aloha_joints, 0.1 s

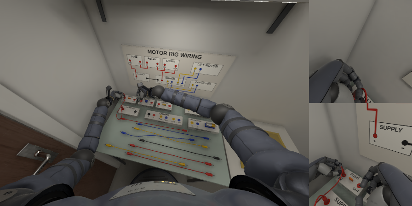R joints 58 16 -77 79 40 -38 79, 609 102 139, -5 63 -78, 100 8 0, 9, tips 17 30 107, 18 64 108, 7 44 74, -10 41 66, -21 39 59. L joints 24 13 -7 70 31 -34 58, 708 219 74, 49 -70 -52, -76 -63 14, 0, tips 15 -41 106, 19 -51 108, 6 -45 62, -10 -43 56, -22 -42 51. Torso joints 751. Base. Camera 125 -3 676, 63 -2 -78, -4 -100 0
[0.413, 0.234, -0.122, 1.214, 0.550, -0.588, 1.009, 0.00, 0.015, -0.041, 0.106, 0.019, -0.051, 0.108, 0.006, -0.045, 0.062, -0.010, -0.043, 0.056, -0.022, -0.042, 0.051, 1.019, 0.285, -1.344, 1.379, 0.701, -0.667, 1.370, 0.09, 0.017, 0.030, 0.107, 0.018, 0.064, 0.108, 0.007, 0.044, 0.074, -0.010, 0.041, 0.066, -0.021, 0.039, 0.059, 0.751, 0.000, 0.000, 0.000]

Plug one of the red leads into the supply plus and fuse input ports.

[0.421, 0.231, -0.134, 1.155, 0.577, -0.549, 0.980, 0.00, 0.020, -0.056, 0.097, 0.023, -0.037, 0.098, 0.006, -0.046, 0.062, -0.010, -0.043, 0.056, -0.021, -0.041, 0.052, 1.021, 0.281, -1.346, 1.368, 0.709, -0.663, 1.364, 0.09, 0.018, 0.029, 0.107, 0.017, 0.064, 0.108, 0.007, 0.044, 0.075, -0.010, 0.041, 0.066, -0.021, 0.039, 0.058, 0.751, 0.000, 0.000, 0.000]
